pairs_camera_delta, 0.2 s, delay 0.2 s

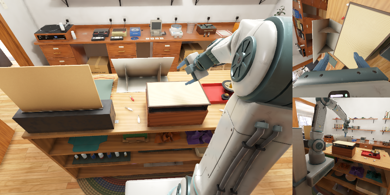R 185 -112 694, -30 21 93, 43 90 -7, 80. Base. Head -3 45. Camera 735, 0 -71 -71

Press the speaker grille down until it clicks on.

done
